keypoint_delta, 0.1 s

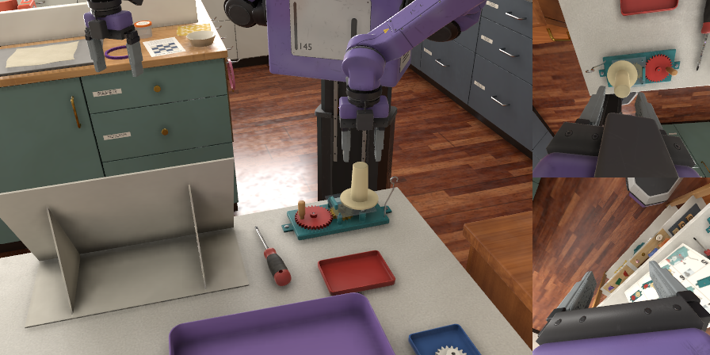R -356 406 1159, 0 100 0, 90 0 -43, 94. L 169 568 999, 0 100 0, -100 0 7, 55. Base. Camera 730, -3 52 85, 100 6 0

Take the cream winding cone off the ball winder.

R500500500 L499543503499501501498501500 B500500500
